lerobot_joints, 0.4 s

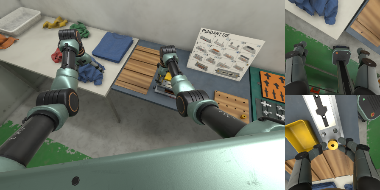R joints 40 -3 49 -2 -90 -135, 617 -210 117, 0 0 -100, -73 69 0, 29, tips 0 -24 146, 12 23 147, -12 23 146. L joints 51 0 49 0 -99 90, 657 238 219, 0 0 -100, 0 -100 0, 126, tips 0 75 145, 12 -74 147, -12 -74 147. Torso joints 863. Base. Camera 122 -9 807, 50 -7 -87, -14 -99 0
{"right_j1.pos": 40.0, "right_j2.pos": -2.9, "right_j3.pos": 49.5, "right_j4.pos": -2.3, "right_j5.pos": -89.5, "right_j6.pos": -134.8, "right_grip.pos": 23, "right_thumb_x.pos": 0.0, "right_thumb_y.pos": -24.0, "right_thumb_z.pos": 145.6, "right_index_x.pos": 11.5, "right_index_y.pos": 22.5, "right_index_z.pos": 146.9, "right_middle_x.pos": -11.5, "right_middle_y.pos": 22.6, "right_middle_z.pos": 146.2, "left_j1.pos": 50.8, "left_j2.pos": 0.0, "left_j3.pos": 48.7, "left_j4.pos": 0.0, "left_j5.pos": -99.5, "left_j6.pos": 90.0, "left_grip.pos": 100, "left_thumb_x.pos": 0.0, "left_thumb_y.pos": 75.1, "left_thumb_z.pos": 145.4, "left_index_x.pos": 11.5, "left_index_y.pos": -74.1, "left_index_z.pos": 146.5, "left_middle_x.pos": -11.5, "left_middle_y.pos": -74.1, "left_middle_z.pos": 146.5, "t1.pos": 862.5, "forward.pos": 0.0, "left.pos": 0.0, "turn_left.pos": 0.0}

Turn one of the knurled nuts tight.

{"right_j1.pos": 40.0, "right_j2.pos": -3.0, "right_j3.pos": 49.4, "right_j4.pos": -2.4, "right_j5.pos": -89.5, "right_j6.pos": -145.2, "right_grip.pos": 23, "right_thumb_x.pos": 0.0, "right_thumb_y.pos": -23.6, "right_thumb_z.pos": 145.6, "right_index_x.pos": 11.5, "right_index_y.pos": 22.4, "right_index_z.pos": 146.9, "right_middle_x.pos": -11.5, "right_middle_y.pos": 22.7, "right_middle_z.pos": 146.1, "left_j1.pos": 50.8, "left_j2.pos": 0.0, "left_j3.pos": 48.7, "left_j4.pos": 0.0, "left_j5.pos": -99.5, "left_j6.pos": 90.0, "left_grip.pos": 100, "left_thumb_x.pos": 0.0, "left_thumb_y.pos": 75.2, "left_thumb_z.pos": 145.4, "left_index_x.pos": 11.5, "left_index_y.pos": -74.1, "left_index_z.pos": 146.5, "left_middle_x.pos": -11.5, "left_middle_y.pos": -74.1, "left_middle_z.pos": 146.5, "t1.pos": 862.5, "forward.pos": 0.0, "left.pos": 0.0, "turn_left.pos": 0.0}
